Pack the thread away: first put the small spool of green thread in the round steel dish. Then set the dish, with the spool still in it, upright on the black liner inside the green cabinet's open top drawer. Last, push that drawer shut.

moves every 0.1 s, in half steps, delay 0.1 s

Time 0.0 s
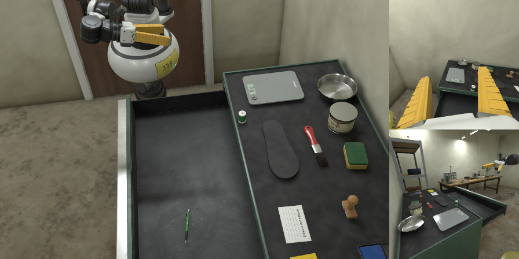C548 R460733570594527518526473407111e420664650

hold
R504504498500500503500
R511512493500502506500
R524526484501506514500
R536540476502508523500
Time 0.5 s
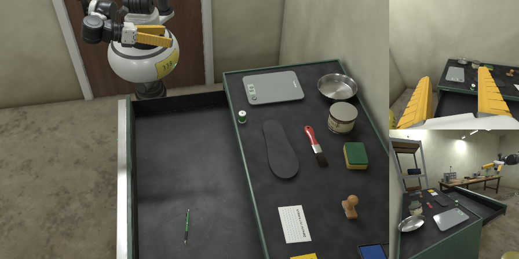C548 R462734569594530517525474407111e420664650

R548554467505510531500
R556564461504512535460
R560570456505514538460
R560570456503516539460
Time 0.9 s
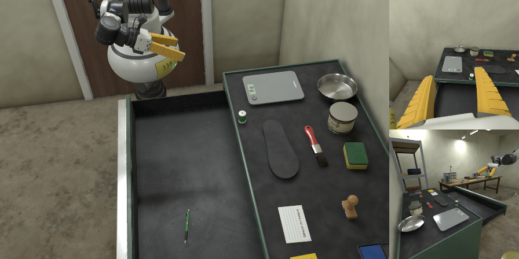C548 R472746562586549513524483404085e422664649

R559568458503516539480
R559568458505514541500
R564570455505514541500
R566570456505514538500
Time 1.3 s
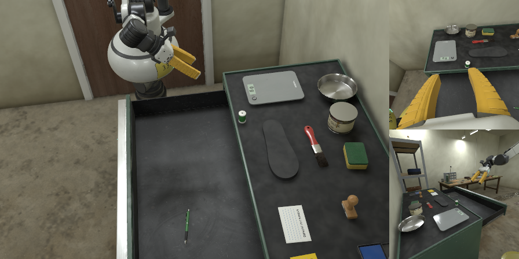C548 R484760553571570508519493402068e426665644

R573574457502514535500
R577576458501512530500
R579572462501510524500
R578566466501508517500
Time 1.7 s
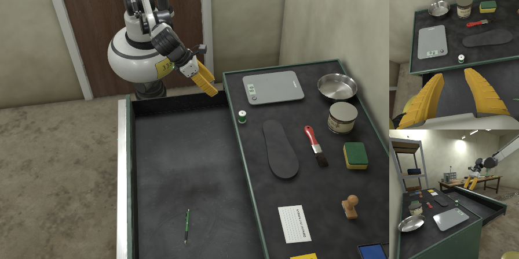C548 R500775545554584505512499401054e434669633

R572556474501504511500
R558546481
R543532486
R526520491
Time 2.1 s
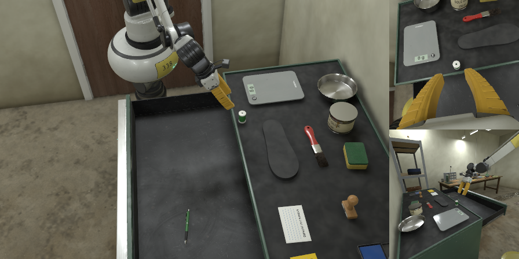C548 R513786540548588505509500400054e444676623

R514510496
hold
hold
R500500500
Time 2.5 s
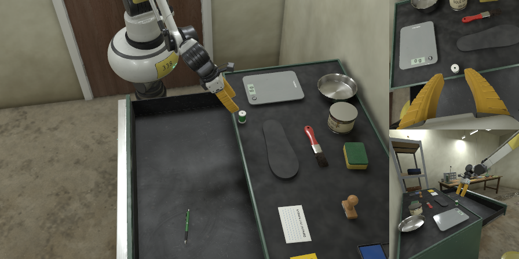C548 R516788539548588504509500400054e446678620

hold
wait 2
R503508500
R508518499
R518536497
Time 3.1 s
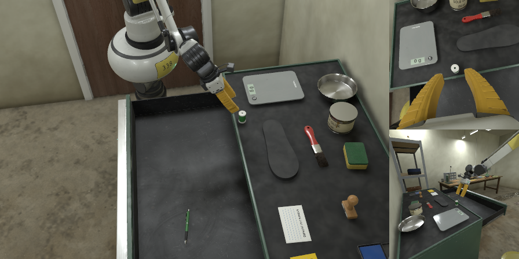C548 R516789539548588504509500400054e446678620

R525552495
R531560497
R531562500
R527552502
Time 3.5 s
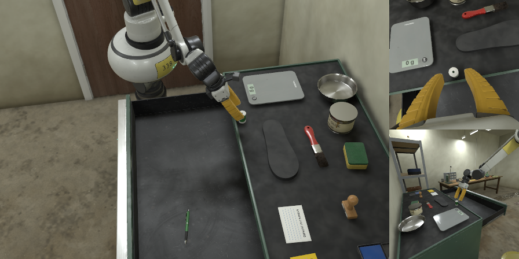C548 R522800538548588505509500400054e450683615

R520540501
R516528500
R510518501
R504508501
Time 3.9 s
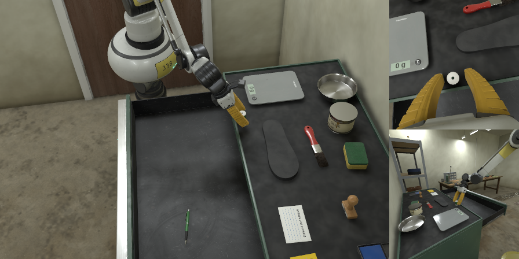C548 R526808538548588504509500400054e454688611

hold
hold
R500500500499500502460
R500500500500500500460
R500500500500500500460
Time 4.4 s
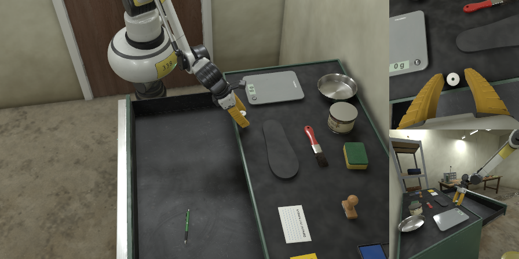C548 R526809538548588504509500400054e455689610

hold
hold
R500500500500500500477
hold
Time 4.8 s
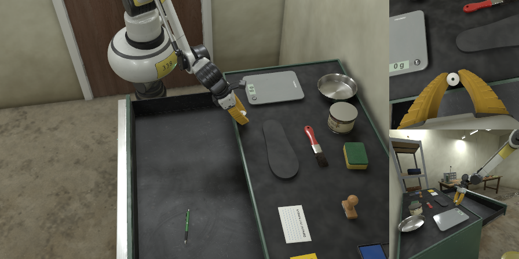C548 R526809538548588504509500400016e455689610

hold
R500500500500500500496
hold
hold
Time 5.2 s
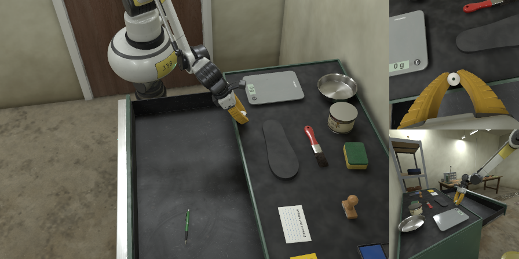C548 R526809538548588504509500400016e455689610

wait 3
R498488499
R497474500
R494452500
R494436500
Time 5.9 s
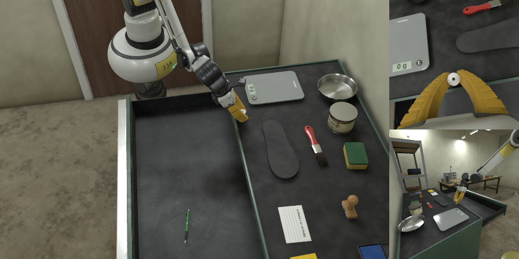C548 R526805538548588504509500400015e454688611

R506430505500502500500
R527440512
R559460520500502500500
R583480525500502500500
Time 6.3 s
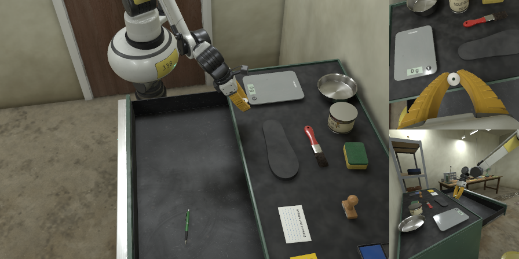C548 R529792540547588504508500400015e452682618

R599492531498504499500
R606496532500504497500
R608498533500504497500
R608500533
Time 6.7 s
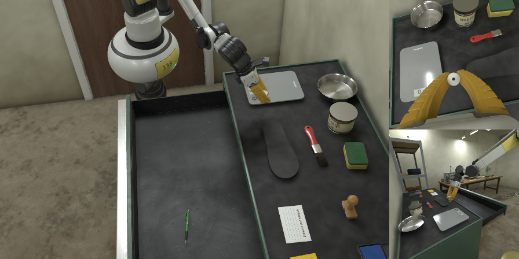C548 R549790546547588503506500400015e459683621

R607498535498504499500
R605498534
R604498532501504498500
R608498533501504498500
